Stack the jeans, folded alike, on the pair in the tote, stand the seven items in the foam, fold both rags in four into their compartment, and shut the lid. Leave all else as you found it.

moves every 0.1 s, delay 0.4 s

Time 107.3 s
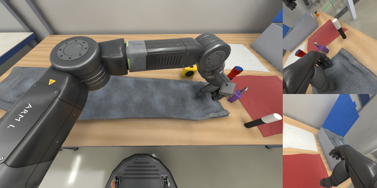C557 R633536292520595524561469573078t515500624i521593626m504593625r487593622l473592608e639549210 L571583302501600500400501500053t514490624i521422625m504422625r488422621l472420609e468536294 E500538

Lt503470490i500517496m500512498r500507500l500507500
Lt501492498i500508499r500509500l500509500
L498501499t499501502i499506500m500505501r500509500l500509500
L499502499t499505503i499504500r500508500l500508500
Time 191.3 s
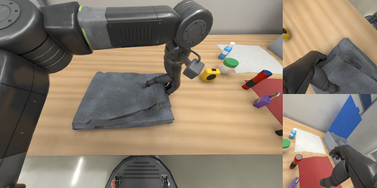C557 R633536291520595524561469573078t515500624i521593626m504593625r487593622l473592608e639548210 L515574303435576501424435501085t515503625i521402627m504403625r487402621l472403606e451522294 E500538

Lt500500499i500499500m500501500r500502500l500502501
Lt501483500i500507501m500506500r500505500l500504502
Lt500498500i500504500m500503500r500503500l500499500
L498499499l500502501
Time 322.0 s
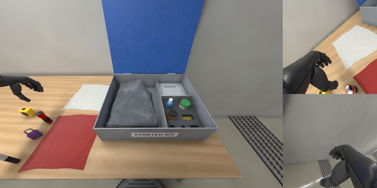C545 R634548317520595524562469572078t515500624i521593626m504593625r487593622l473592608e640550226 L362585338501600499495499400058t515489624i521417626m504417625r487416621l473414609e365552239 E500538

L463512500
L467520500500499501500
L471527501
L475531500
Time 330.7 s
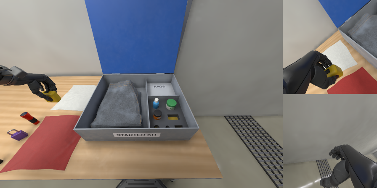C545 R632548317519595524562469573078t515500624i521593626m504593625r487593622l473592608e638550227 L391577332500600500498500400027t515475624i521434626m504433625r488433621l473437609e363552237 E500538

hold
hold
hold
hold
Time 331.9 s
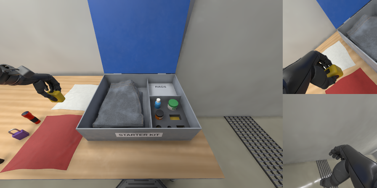C545 R634548317520595524562469572078t515500624i521593626m504593625r487593622l473592608e640550226 L399577331500600500498500400027t515475624i521434626m504433625r487433621l473437609e365552239 E500538

L546498497
L545499497e511493531
L546499497
L546499497
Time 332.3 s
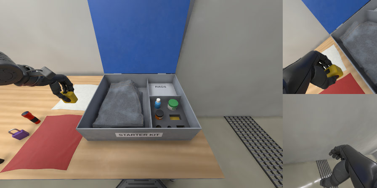C545 R634548317520595524562469572078t515500624i521593626m504593625r487593622l473592608e639550227 L417577330500600500498500400027t515475624i521434626m504433625r487433621l473437609e366551246 E500538

L546500497
L546500497
L545499497
L545500497e528491537
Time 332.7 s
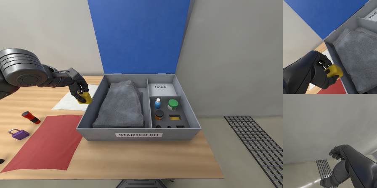C545 R634548317520595524562469572078t515500624i521593626m504593625r487593622l473592608e639550226 L433577329500600500498500400027t516475624i521434626m504433625r488433621l473437609e370549259 E500538

L546501497e532490537
L545501498e536491536
L545501498500500500500e537493534
L544501498
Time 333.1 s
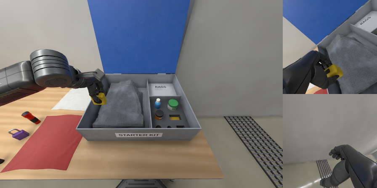C545 R634548317520595524562469572078t515500624i521593626m504593625r487593622l473592608e639550226 L454578327500600500498500400027t516475624i521434626m504433625r488433621l473437609e379548275 E500538

L545501497
L544502497
L545503497
L545503498
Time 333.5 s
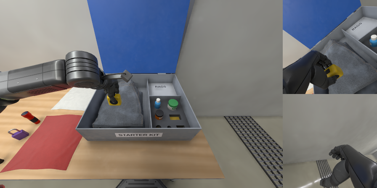C545 R634548317520595524562469572078t515500624i521593626m504593625r487593622l473592608e639550226 L473578326500600500498500400027t516475624i521434626m504433625r488433621l473437609e393544289 E500538

L545503498e545493517
L544502498e545494514
L544502498e546495511
L545503498
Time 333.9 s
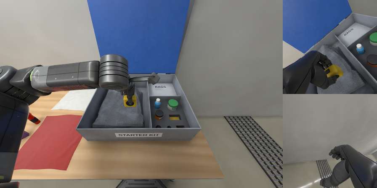C545 R634548317520595524562469572078t515500624i521593626m504593625r487593622l473592608e639550226 L492580326500600500498500400027t516475624i521434626m504433625r488433621l473437609e410543300 E500538

L545503498t500480495r500502499
L546505497
L546505498e547500501
L546507498e547489496
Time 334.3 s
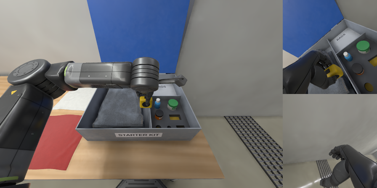C545 R633548317520595524562469572078t515500624i521593626m504593625r487593622l473592608e639550227 L511581325500600500498500400027t516475624i521434626m504433625r488433621l473437609e429541306 E500538

L544508498e544490494
L541510498e542497493
L536518499
L531525500
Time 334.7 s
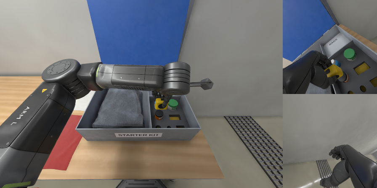C545 R633548317520595524562469572078t515500624i521593626m504593625r487593622l473592608e639550226 L530584325500600500498500400027t516475624i521434626m504433625r487433621l473437609e448541308 E500538

L519530499e523524497
L509529499
L501522500
L499515500
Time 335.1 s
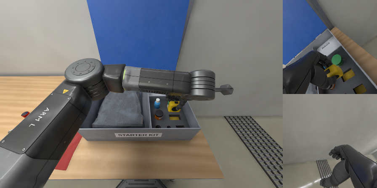C545 R633548317520595524562469572078t515500624i521593626m504593625r487593622l473592608e638550227 L546590324500600500498500400027t516475624i521434626m504433625r487433621l473437609e464540306 E500538

L499507499
hold
hold
hold
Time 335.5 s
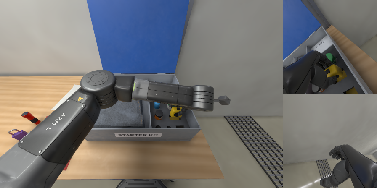C545 R633548317520595524562469572078t515500624i521593626m504593625r487593622l473592608e638550227 L551601324500600500498500400027t516475624i521434626m504433625r487433621l473437609e470548305 E500538

hold
hold
hold
L497498499
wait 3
L499499500
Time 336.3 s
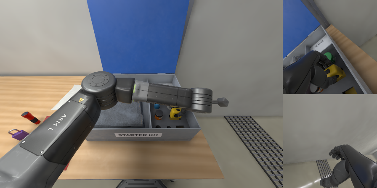C545 R633548317520595524562469572078t515500624i521593626m504593625r487593622l473592608e639550227 L551603324500600500498500400027t516475624i521434626m504433625r487433621l473437609e470549305 E500538

L499501500
L500504499
L500505499
L499505499e503508500
L499504499e502511500
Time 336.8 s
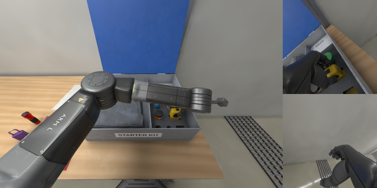C545 R633548317520595524562469572078t515500624i521593626m504593625r487593622l473592608e639550227 L550603324500600500498500400027t516475624i521434626m504433625r487433621l473437609e470549305 E500538

L499506499e502513500
L499498500e503496499
Li499511497r500501500
hold
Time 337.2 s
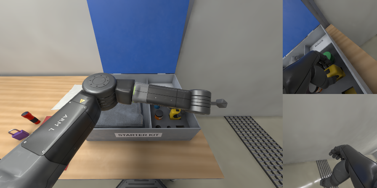C545 R633548317520595524562469572078t515500624i521593626m504593625r487593622l473592608e639550227 L551604324500600500498500400027t515476625i521434626m504433625r487433621l473437609e470551305 E500538

hold
hold
hold
L499499499
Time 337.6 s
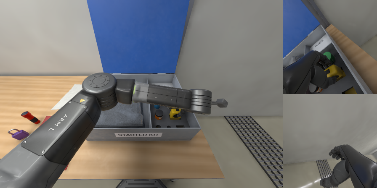C545 R633548317520595524562469572078t515500624i521593626m504593625r487593622l473592608e639550227 L551604324500600500498500400027t515476625i521434625m504433625r487433621l473437609e470551305 E500538

L499499498
L498500497
L498502498
L499503499
L499504500
L499503499
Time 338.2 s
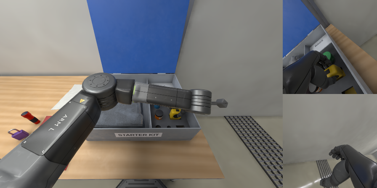C545 R633548317520595524562469572078t515500624i521593626m504593625r487593622l473592608e639550227 L550604324500600500498500400027t515476625i521434625m504433625r487433621l473437609e470551305 E500538

L499503500e502507499
L499503499e502510499
L499503499e502512499
L499503499e502510499
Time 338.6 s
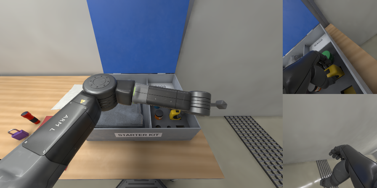C545 R633548317520595524562469572078t515500624i521593626m504593625r487593622l473592608e638550227 L550606323500600500498500400027t515476625i521434626m504433625r487433621l473437609e470552305 E500538

L499503500
L499503500
L499503499
L499503499
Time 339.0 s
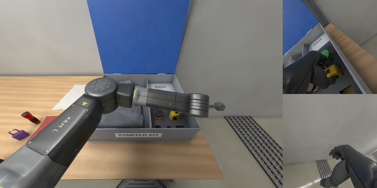C545 R633548317520595524562469572078t515500624i521593626m504593625r487593622l473592608e639550227 L550608324500600500498500400027t515476625i521434626m504433625r487433621l473437609e470556305 E500538

L499504499
L499504499
L499499499
L499498500
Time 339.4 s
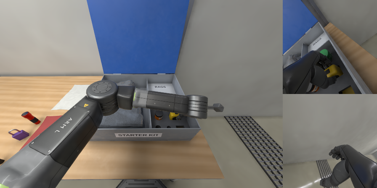C545 R633548317520595524562469572078t515500624i521593626m504593625r487593622l473592608e639550227 L550610324500600500498500400027t515476625i521434626m504433625r487433621l473437609e470558305 E500538

hold
hold
hold
hold
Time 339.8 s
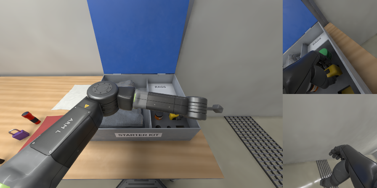C544 R633548317520595524562469572078t515500624i521593626m504593625r487593622l473592608e639550227 L551611324500600500498500400027t515476625i521434626m504433625r487433621l473437609e470558305 E500538

Lt502481495i500511497r499501500
Lt501492498i500505499m500502499r500501500
Lt500501500i500499500m500499500r501500500
Lr501499500l500499500
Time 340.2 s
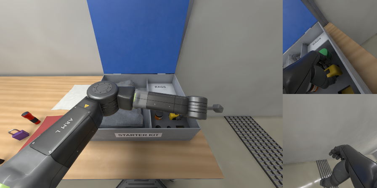C545 R633548317520595524562469572078t515500624i521593626m504593625r487593622l473592608e638550227 L551611324500600500498500400027t515476625i521434626m504433625r487433621l473437609e470558305 E500538

Lt500501500i500498500m500498500r500498500l500498500
Lt500501500i500498500m500497500r500497500l500497500
Lt500503500i500496500m500495500r500495500l500495500
L498500500t500506500i500493500m500490500r500493500l500488500
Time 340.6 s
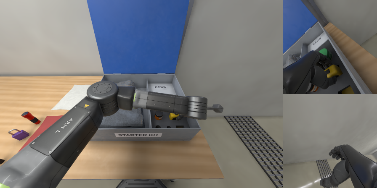C545 R633548317520595524562469572078t515500624i521593626m504593625r487593622l473592608e639550227 L550611324500600500498500400030t515477625i521433626m504433625r487433621l473437609e470558305 E500538

Lt500504500m500489500
Lt500502500m500490500
Lt500499500m500491501
L499501502
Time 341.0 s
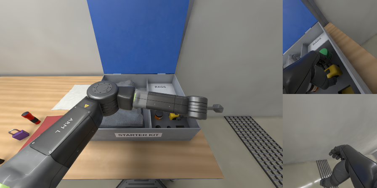C545 R633548317520595524562469572078t515500624i521593626m504593625r487593622l473592608e639550227 L551611324500600500498500400034t515480625i521430626m504431625r488429621l473432609e470558305 E500538

hold
Lm500499500
hold
Lm500500499
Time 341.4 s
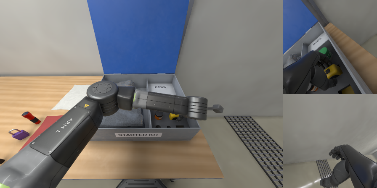C544 R633548317520595524562469572078t515500624i521593626m504593625r487593622l473592608e639550227 L550611324500600501498501400044t515482625i521425626m504421625r487424621l473423609e470558306 E500538

Lm500501500
Lm500501500
L499497500t500501499i500499499r500499500l500498500
L500491499t500501500i500499500
L500482499t500504500i500496500m500497500r500496500l500496500
L500473499
L496466499m500497500
L485461500e490468502
L475460500t500503500i500498500m500498500r500498500l499497500e480459503
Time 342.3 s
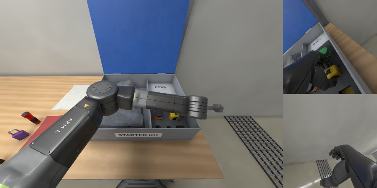C545 R633548317520595524562469572078t515500624i521593626m504593625r487593622l473592608e639550227 L550609324500600500498500400044t515482624i521424625m504423625r487424621l473421609e470558305 E500538

L467470500m500499500e471462503
L462481500t500502500e466474503
L459489500
L457491500
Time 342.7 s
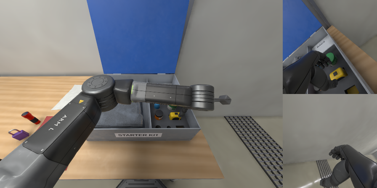C545 R633548317520595524562469572078t515500624i521593626m504593625r487593622l473592608e638550227 L550599323500600500498500400050t515485625i521421626m504420625r487420621l473419609e468550306 E500538

L454493500
L451494500
L449495500499501501500e452499496
L449495499e452496492
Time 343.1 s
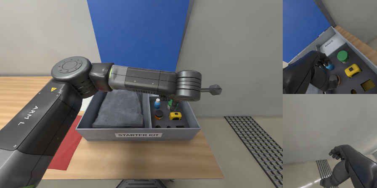C545 R633548317520595524562469572078t515500624i521593626m504593625r487593622l473592608e639550227 L536588324500600500498500400054t515488625i521419626m504419625r487419621l472416609e454539307 E500538

L449496499
L448497499
L448498500
L449498500
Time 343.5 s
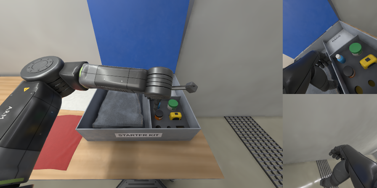C545 R633548317520595524562469572078t515500624i521593626m504593625r487593622l473592608e639550226 L515586324500600500497500400054t515488625i521419626m504419625r487419621l472416609e435538307 E500538

L450499500
L451499499e453503472
L451499499e455509470
L452499500500501500500
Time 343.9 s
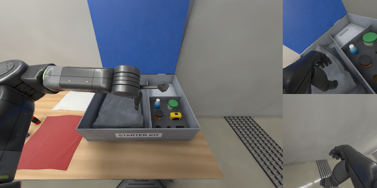C544 R634549317520595524562469572078t515500624i521593626m504593625r487593622l473592608e639550226 L494585324500600500497500400054t515488625i521419626m504419625r487419621l472416609e414540302 E500538

L451499500
L451499500
L452500499
L452500500500501500500
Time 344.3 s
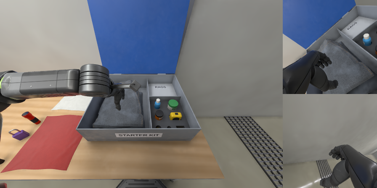C545 R634548317520595524562469572078t515500624i521593626m504593625r487593622l473592608e639550226 L474584324500600500497500400054t515488625i521419626m504419625r487419621l472416609e394542290 E500538

L451499500
L452499500
L452499500
L451500500
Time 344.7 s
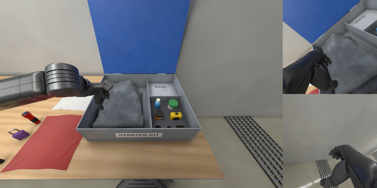C545 R634548317520595524562469572078t515500624i521593626m504593625r487593622l473592608e639550226 L458584324500600499496499400054t515488625i521419626m504419625r487419621l472416609e379546274 E500538

L451500500500501500500
L452500500
L452499501
L453499501
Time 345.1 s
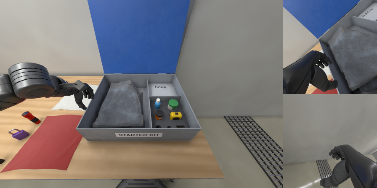C545 R634548317520595524562469572078t515500624i521593626m504593625r487593622l473592608e639550226 L438584324500600500495500400054t515488625i521419626m504419625r487419621l472416609e369550256 E500538

L453500500
L451500500500501501500
L451501500
L452502500
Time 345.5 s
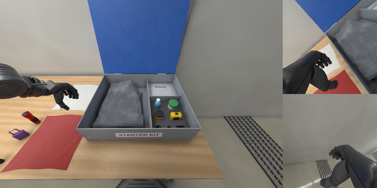C544 R634548317520595524562469572078t515500624i521593626m504593625r487593622l473592608e639550226 L416584324500600499494500400054t515488625i521419626m504419625r487419621l472416609e365552241 E500538

L451503500500500500500
L451504500
L451505501
L452506500
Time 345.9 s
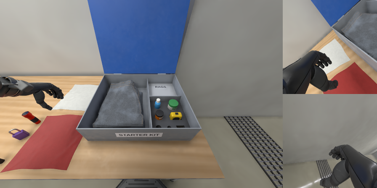C544 R634548317520595524562469572078t515500624i521593626m504593625r487593622l473592608e639550227 L399584324500600499493499400054t515488625i521419626m504419625r487419621l472416609e364553230 E500538

L453508500500501500500e499503498
L454509500e499503501
L456510501e499502504
L459511501
